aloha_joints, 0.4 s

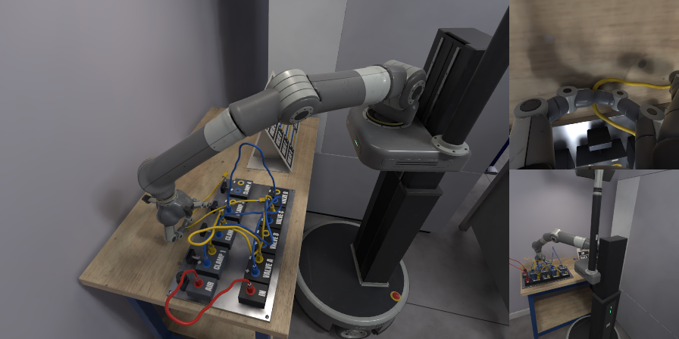R joints -35 76 -28 52 -135 -73 -37, 714 250 7, -5 -13 -99, -32 -94 14, 0, tips 0 -11 157, 30 111 167, 0 7 159, -30 112 167. Torso joints 867. Base. Camera 430 793 747, 6 -76 -65, -100 -6 -2
[-0.618, 1.328, -0.489, 0.912, -2.354, -1.274, -0.651, 0.00, 0.000, -0.011, 0.157, 0.030, 0.111, 0.167, 0.000, 0.007, 0.159, -0.030, 0.112, 0.167, 0.867, 0.000, 0.000, 0.000]

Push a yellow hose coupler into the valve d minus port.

[-0.620, 1.319, -0.491, 0.915, -2.353, -1.282, -0.649, 0.00, 0.000, 0.003, 0.148, 0.030, 0.098, 0.175, 0.000, -0.017, 0.143, -0.030, 0.101, 0.174, 0.867, 0.000, 0.000, 0.000]
